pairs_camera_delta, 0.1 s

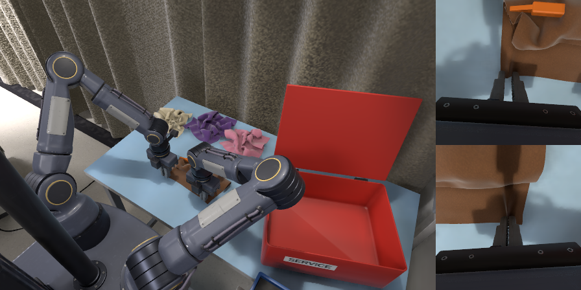R -51 188 1005, 0 70 72, 83 40 -39, 2. L -203 110 1078, 0 70 72, 83 40 -39, 11. Base. Camera 868, 0 -70 -72

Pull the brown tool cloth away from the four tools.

R: position x=+0 y=+0 z=+0 rotation rx=-0.1 ry=+0.1 rz=+0.0 grip=-2 | L: position x=-1 y=-7 z=-6 rotation rx=+0.1 ry=-0.1 rz=+0.1 grip=+9 | base forward=+0 left=+0 turn_left=+0.0
